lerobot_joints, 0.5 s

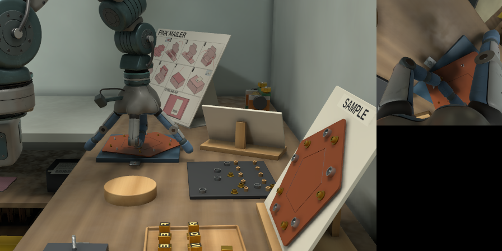R joints 63 -91 32 120 0 28 -32, 433 10 21, 0 0 -100, 50 87 0, 1, tips 0 -10 128, 119 0 142, 0 10 127, -116 0 145. Torso joints 581. Base. Camera 81 -976 358, 42 87 -26, 90 -44 0
{"j1.pos": 63.4, "j2.pos": -91.5, "j3.pos": 31.8, "j4.pos": 119.6, "j5.pos": 0.2, "j6.pos": 28.4, "j7.pos": -32.0, "grip.pos": 1, "thumb_x.pos": 0.0, "thumb_y.pos": -10.0, "thumb_z.pos": 127.6, "index_x.pos": 119.4, "index_y.pos": 0.0, "index_z.pos": 142.3, "middle_x.pos": 0.0, "middle_y.pos": 10.1, "middle_z.pos": 127.4, "ring_x.pos": -115.9, "ring_y.pos": 0.0, "ring_z.pos": 144.9, "t1.pos": 580.8, "forward.pos": 0.0, "left.pos": 0.0, "turn_left.pos": 0.0}

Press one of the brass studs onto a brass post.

{"j1.pos": 62.8, "j2.pos": -90.7, "j3.pos": 35.7, "j4.pos": 118.9, "j5.pos": 0.0, "j6.pos": 25.3, "j7.pos": -32.0, "grip.pos": 0, "thumb_x.pos": 0.0, "thumb_y.pos": -9.4, "thumb_z.pos": 126.9, "index_x.pos": 119.4, "index_y.pos": 0.0, "index_z.pos": 142.7, "middle_x.pos": 0.0, "middle_y.pos": 9.9, "middle_z.pos": 126.8, "ring_x.pos": -116.3, "ring_y.pos": 0.0, "ring_z.pos": 144.4, "t1.pos": 580.6, "forward.pos": 0.0, "left.pos": 0.0, "turn_left.pos": 0.0}
